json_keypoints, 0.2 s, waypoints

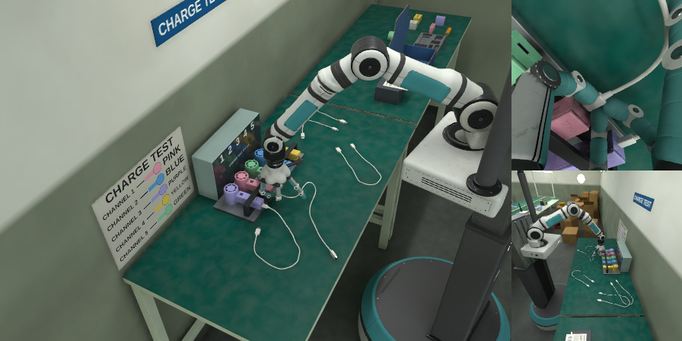R 565 333 38, 2 0 -100, -22 98 0, 11, tips 0 -13 132, 95 -31 143, 9 11 132, -5 12 132, -99 -32 140. Base. Camera -248 1257 1218, 53 -54 -65, -75 -65 -7
{"arm": {"points": [562.7, 332.2, 158.3, 568.0, 317.6, 38.3, 561.2, 347.7, 38.3], "thumb": [0.0, -13.0, 132.2], "index": [95.2, -31.1, 142.8], "middle": [9.4, 11.1, 132.3], "ring": [-5.3, 11.6, 131.8], "little": [-99.4, -32.0, 140.4]}, "base": [0.0, 0.0, 0.000]}

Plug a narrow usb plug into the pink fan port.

{"arm": {"points": [568.3, 334.1, 161.2, 573.1, 325.2, 41.2, 568.7, 344.7, 41.2], "thumb": [0.0, -0.9, 123.1], "index": [95.0, -30.9, 142.9], "middle": [2.1, 2.2, 124.1], "ring": [-1.3, 1.6, 123.8], "little": [-99.9, -32.5, 140.2]}, "base": [0.1, 0.0, 0.000]}
